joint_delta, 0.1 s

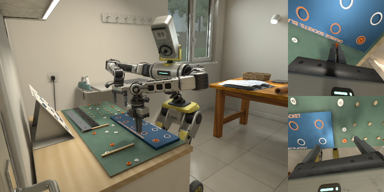R joints 106 52 -105 123 -83 83 -111, 360 -185 901, 0 0 -100, 2 -100 0, 110. L joints 92 35 -97 83 92 -85 48, 515 179 869, 0 0 -100, -2 100 0, 5. Torso joints 339. Base. Camera 1041 791 1245, -66 -71 -25, -72 69 -4

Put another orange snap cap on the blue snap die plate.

L498522502582494500560495 B500500500
